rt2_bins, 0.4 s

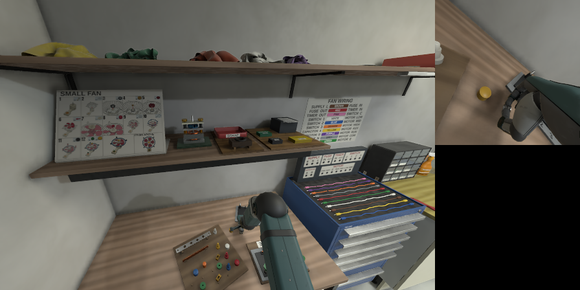R 678 -3 8, 0 0 -100, 100 -2 0, 1, tips 18 34 106, 19 57 108, 6 44 64. Base. Camera 33 169 872, 92 -4 -39, -4 -100 0

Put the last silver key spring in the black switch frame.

0 129 125 129 93 129 175 255 128 128 128 128 128 128 128 128 128 128 128 128
